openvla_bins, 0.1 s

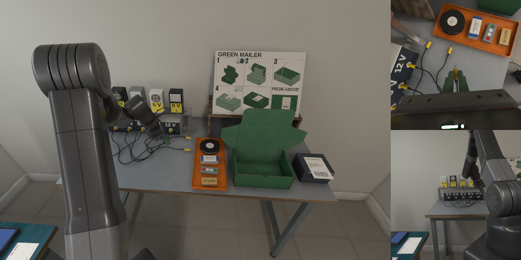R -128 50 866, 40 62 67, 32 59 -74, 10. Base. Head -47 39. Camera 696, 0 -78 -63

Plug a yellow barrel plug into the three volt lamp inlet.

108 121 127 128 112 116 1 128 128 128 128 128
